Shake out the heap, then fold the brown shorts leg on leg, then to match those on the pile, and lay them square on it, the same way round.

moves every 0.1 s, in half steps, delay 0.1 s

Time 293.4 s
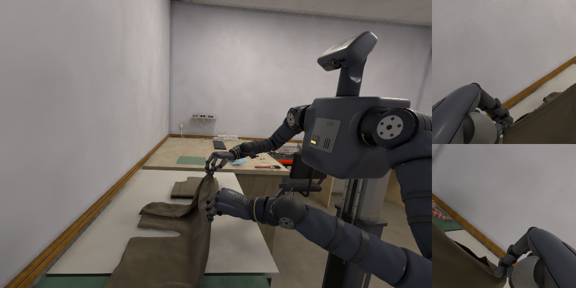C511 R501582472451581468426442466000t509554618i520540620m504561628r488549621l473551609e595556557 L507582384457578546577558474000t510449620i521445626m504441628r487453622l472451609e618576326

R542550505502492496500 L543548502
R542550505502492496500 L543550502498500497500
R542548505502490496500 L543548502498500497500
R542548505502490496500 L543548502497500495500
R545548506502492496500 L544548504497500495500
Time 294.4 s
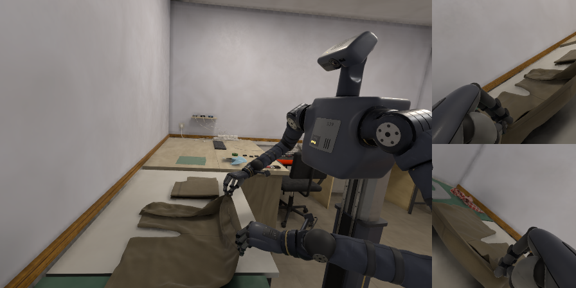C511 R525608475460583462432445452000t509555618i520541620m504562628r488549621l473551609e616556555 L531608386463583541582550471000t510449620i521445626m504441628r487453622l472451609e640573326

R545548506498488501500 L544546504497502495500
R543544507499488503500 L543544502497502495500
R541540506497490502500 L540540502497502495500
R537536504497490502500 L537536501497502495500
R531532503498492501500 L532532500
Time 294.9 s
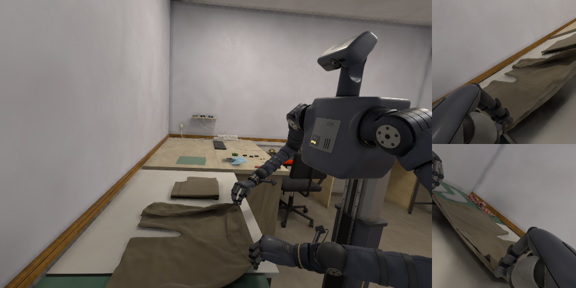C511 R537621476462581455439442446000t509555618i520541620m504562628r488549621l473551609e624557552 L543621387468586539583546468000t510449620i521445626m504441628r487453622l472451609e645569324

R525526505500494500500 L526526502498502497500
R521520503500494500500 L520520501
R517516503 L517516500499500498500
R511512502498498501500e509504492 L512510499
R507506503e507504493 L507506500e507502507
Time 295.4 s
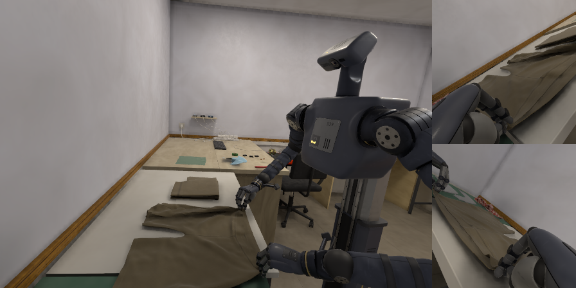C511 R541625476463581453441441445000t509555618i520541620m504562628r488549621l473551609e627558550 L547625387469587538584544467000t510449620i521445626m504441628r487453622l472451609e647568323

R503502501500498500500e503502498 Le504504507
hold
hold
hold
R500502500
R500506500t508510495i500501500m500486493r500503500l499502500
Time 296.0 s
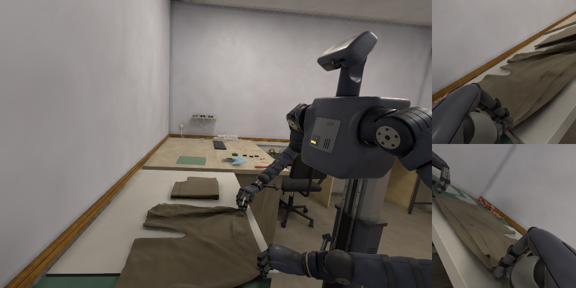C511 R542626476464581453442441444000t509555618i520541620m504562628r488549621l473551609e627559550 L548625387469587538584544467000t510449620i521445626m504441628r487453622l472451609e648568324

Rt506488504i501516504m500498496r500508500l499509501
R501502502t505482506i501516505m500496497l500507500
R503494505t504471506i501524505m501505497r500516501l500514500
R506488508t505464505i501520504m501510498r500512500
R510480510t505477503i501517502l500509500
